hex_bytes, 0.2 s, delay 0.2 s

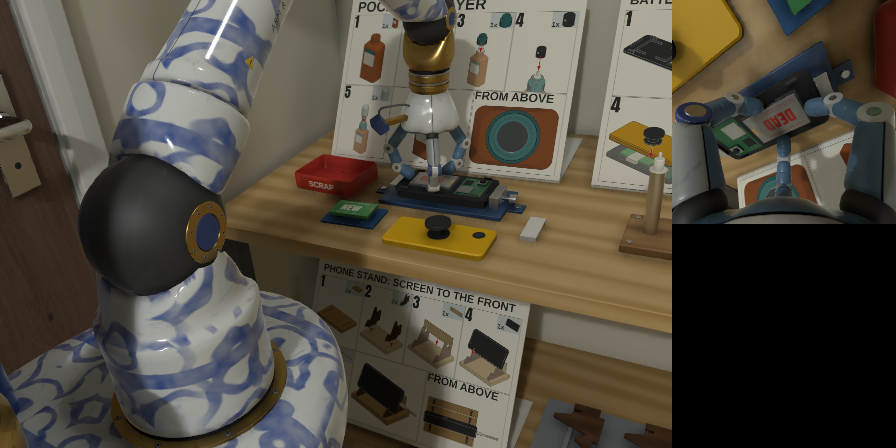R 99 429 920, -4 100 2, 1 -1 100, 51, tips 0 -33 134, 29 17 134, -29 17 134. Camera 459, -5 47 88, 99 12 0

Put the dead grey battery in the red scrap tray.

800800800800800800B2F8007C280E7D37E28087D981080C
